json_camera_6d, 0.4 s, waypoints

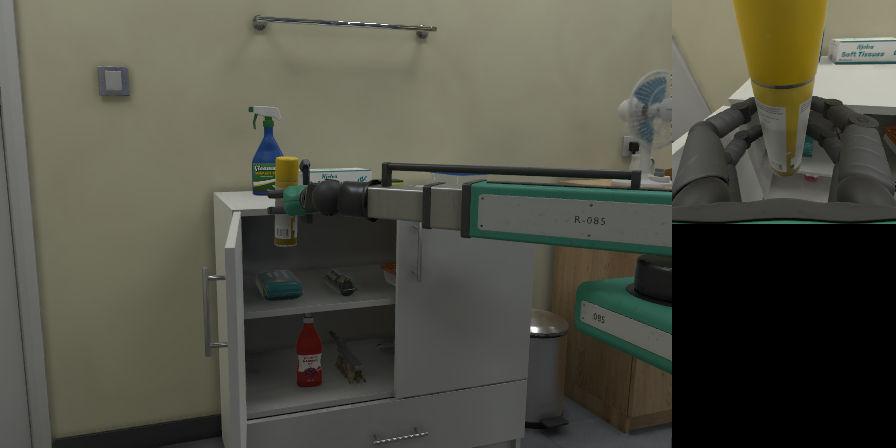R -120 -53 1398, -43 0 90, 90 -7 43, 49, tips 19 -32 146, 18 33 146, -18 33 146, -18 -33 146. Camera 1048, 0 -99 -16
{"arm": {"position": [-0.120, -0.053, 1.398], "rotation": [-0.065, -0.997, -0.027, 0.899, -0.071, 0.432], "gripper": 0.049, "thumb": [0.019, -0.032, 0.146], "index": [0.018, 0.033, 0.146], "middle": [-0.018, 0.033, 0.146], "ring": [-0.018, -0.033, 0.146]}}

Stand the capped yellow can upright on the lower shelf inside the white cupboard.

{"arm": {"position": [-0.119, 0.049, 1.414], "rotation": [-0.057, -0.997, -0.043, 0.899, -0.071, 0.432], "gripper": 0.034, "thumb": [0.019, -0.010, 0.139], "index": [0.018, 0.000, 0.134], "middle": [-0.018, -0.002, 0.133], "ring": [-0.018, 0.001, 0.133]}}
